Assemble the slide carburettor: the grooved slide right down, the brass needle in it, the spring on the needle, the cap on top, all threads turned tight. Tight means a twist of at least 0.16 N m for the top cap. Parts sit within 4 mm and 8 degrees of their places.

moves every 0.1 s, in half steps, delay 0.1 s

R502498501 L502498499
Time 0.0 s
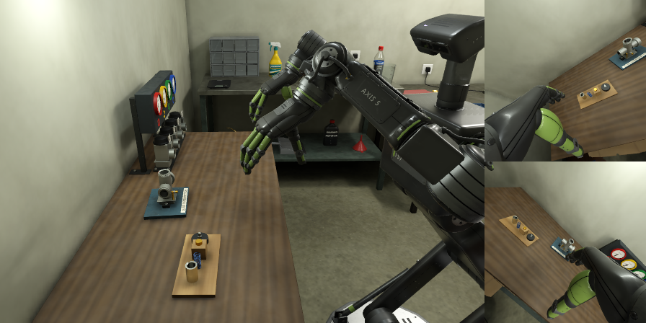C526 R522580490500600500401500485096t515488623i521606624m504606625r487607622l472604602e561559564 L515577410500600500599500515096t515512623i521394624m504394625r487393622l472396602e580561356

hold
Li501500500r500511501l500502501
Li502500500m501500500r500542494l502524507
Li502500500m502500500r502563467l506554496
Lr503550448l507560468
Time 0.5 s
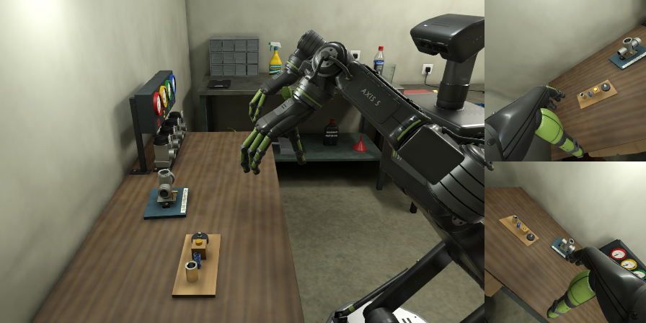C526 R522580490500600500401500485096t515488623i521606624m504606625r487607622l472604602e561559564 L515577410500600500599500515096t515512623i522395624m505394625r487424620l473412608e580561356

Ll505537455
Ll501510465
Ll500500486
Lr500499495l500499494
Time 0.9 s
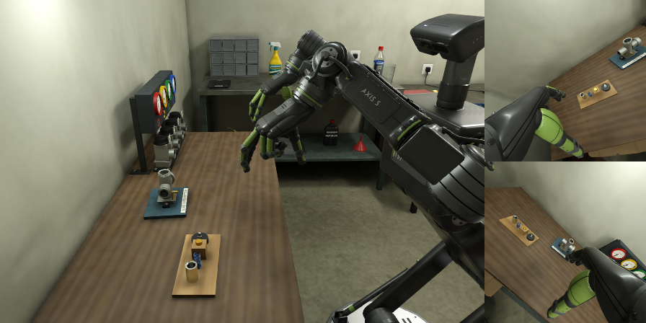C526 R522580490500600500401500485096t515488623i521606624m504606625r487607622l472604602e561560564 L515577410500600500599500515096t515512623i523394624m506394625r490461571l478462564e580561356

B501499497
B504495488
R502498501 L501498502 B509491477
B513486466
